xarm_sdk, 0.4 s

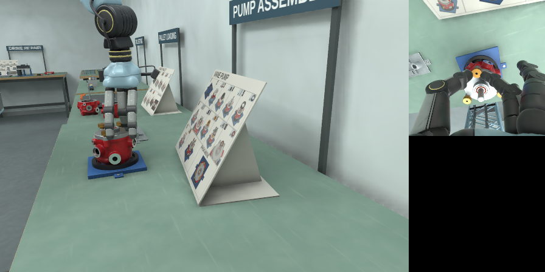R 539 -182 131, 3 5 -100, -40 -92 -6, 15, tips 0 -21 175, 30 95 176, 0 17 177, -30 94 176. Base. Camera 378 -1063 338, 40 87 -28, 91 -42 -2
arm.set_servo_cartesian([538.9, -181.5, 131.4, -176.4, -0.3, -23.4])
arm.set_gripper_position(83)
arm.move_thumb(0.0, -21.0, 175.0)
arm.move_index(30.3, 94.5, 176.0)
arm.move_middle(0.0, 17.3, 177.4)
arm.move_ring(-30.3, 94.4, 176.2)
base.move(0.0, 0.0, 0.0)

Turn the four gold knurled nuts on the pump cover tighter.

arm.set_servo_cartesian([541.2, -181.6, 131.3, -176.5, -0.3, -21.9])
arm.set_gripper_position(85)
arm.move_thumb(0.0, -22.0, 175.0)
arm.move_index(30.3, 95.1, 175.9)
arm.move_middle(0.0, 18.5, 177.5)
arm.move_ring(-30.3, 94.2, 176.3)
base.move(0.1, 0.0, 0.0)
